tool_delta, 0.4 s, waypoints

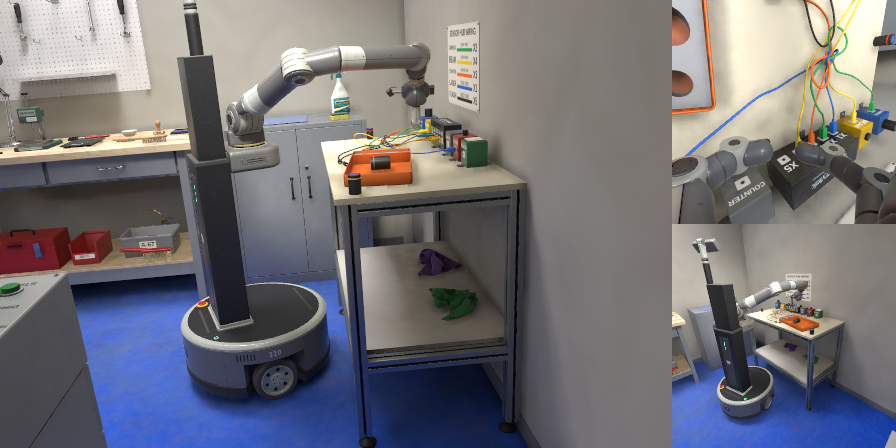R 272 279 2107, 3 82 57, 8 -57 82, 22, tips 0 -24 158, 30 124 157, 0 22 160, -30 125 156. Base. Camera 1274, -2 30 95, 100 8 0

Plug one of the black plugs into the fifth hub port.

R523472545521497539501t500500500i500501500m500500500r500500500 B500500500
